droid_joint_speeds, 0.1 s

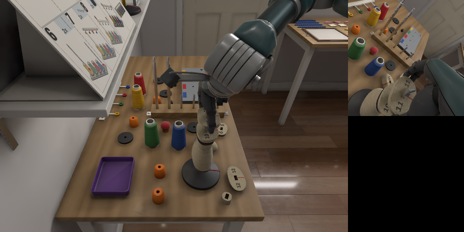R joints 112 56 -121 118 -109 103 -45, 464 -296 239, -5 -3 -100, 22 -98 2, 72, tips 15 3 124, 23 91 125, 6 90 125, -10 42 58, -22 40 53. Torso joints 735. Base. Camera 475 139 591, 13 -76 -63, -99 -16 -1

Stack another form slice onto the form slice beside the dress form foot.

[0.08, 0.02, 0.06, 0.02, 0.07, 0.09, -0.05, 0.40, 0.000, 0.000, 0.000, 0.000, 0.000, 0.000, 0.000, 0.000, 0.000, 0.001, -0.001, 0.011, 0.008, 0.000, 0.011, 0.000, 0.000, 0.000, 0.00]
